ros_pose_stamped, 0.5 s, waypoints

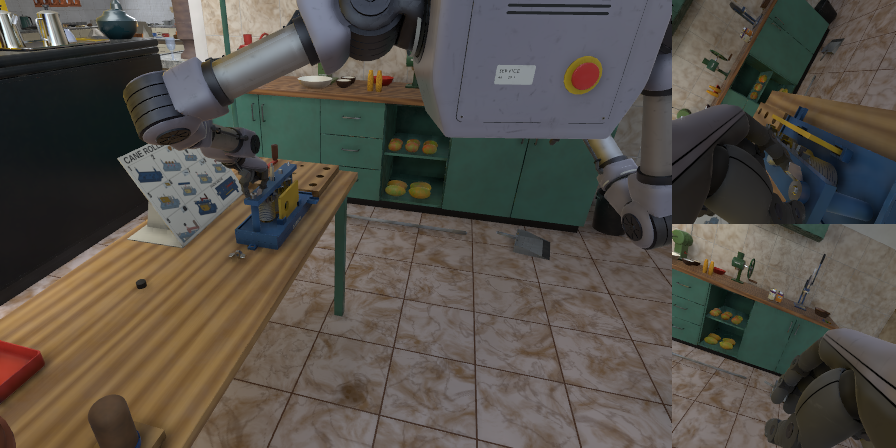R 459 -328 321, 38 15 -92, 87 -41 29, 14, tips 15 32 124, 22 61 125, 5 61 125, -11 40 66, -27 38 60. L 409 505 172, 27 17 -95, -79 61 -11, 13, tips 14 -27 124, 22 -67 126, 5 -43 74, -11 -40 66, -27 -38 59. Base. Camera -647 264 645, 88 1 -48, 1 -100 1
right_pose: {position: {x: 0.4586, y: -0.3277, z: 0.3208}, orientation: {x: 0.815, y: 0.542, z: 0.201, w: 0.044}}
right_gripper: {position: 0.0136}
right_thumb: {thumb_x: 0.0151, thumb_y: 0.0323, thumb_z: 0.1240}
right_index: {index_x: 0.0217, index_y: 0.0613, index_z: 0.1249}
right_middle: {middle_x: 0.0050, middle_y: 0.0606, middle_z: 0.1254}
right_ring: {ring_x: -0.0113, ring_y: 0.0403, ring_z: 0.0659}
right_little: {little_x: -0.0271, little_y: 0.0378, little_z: 0.0595}
left_pose: {position: {x: 0.4095, y: 0.5052, z: 0.1723}, orientation: {x: -0.444, y: 0.882, z: 0.017, w: 0.160}}
left_gripper: {position: 0.0131}
left_thumb: {thumb_x: 0.0145, thumb_y: -0.0271, thumb_z: 0.1242}
left_index: {index_x: 0.0223, index_y: -0.0673, index_z: 0.1263}
left_middle: {middle_x: 0.0050, middle_y: -0.0432, middle_z: 0.0740}
left_ring: {ring_x: -0.0113, ring_y: -0.0402, ring_z: 0.0659}
left_little: {little_x: -0.0271, little_y: -0.0378, little_z: 0.0593}
base: {forward: 0.0000, left: 0.0000, turn_left: 0.000}

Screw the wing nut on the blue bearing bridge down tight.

right_pose: {position: {x: 0.4578, y: -0.3280, z: 0.3206}, orientation: {x: 0.815, y: 0.542, z: 0.201, w: 0.044}}
right_thumb: {thumb_x: 0.0151, thumb_y: 0.0324, thumb_z: 0.1240}
right_index: {index_x: 0.0221, index_y: 0.0613, index_z: 0.1249}
right_ring: {ring_x: -0.0114, ring_y: 0.0403, ring_z: 0.0660}
right_little: {little_x: -0.0274, little_y: 0.0377, little_z: 0.0589}
left_pose: {position: {x: 0.4068, y: 0.5047, z: 0.1710}, orientation: {x: -0.269, y: 0.950, z: -0.010, w: 0.157}}
left_gripper: {position: 0.0000}
left_thumb: {thumb_x: 0.0150, thumb_y: -0.0301, thumb_z: 0.1237}
left_index: {index_x: 0.0218, index_y: -0.0607, index_z: 0.1241}
left_middle: {middle_x: 0.0050, middle_y: -0.0432, middle_z: 0.0741}
left_ring: {ring_x: -0.0114, ring_y: -0.0402, ring_z: 0.0660}
left_little: {little_x: -0.0271, little_y: -0.0378, little_z: 0.0594}
base: {forward: -0.0002, left: 0.0000, turn_left: 0.001}
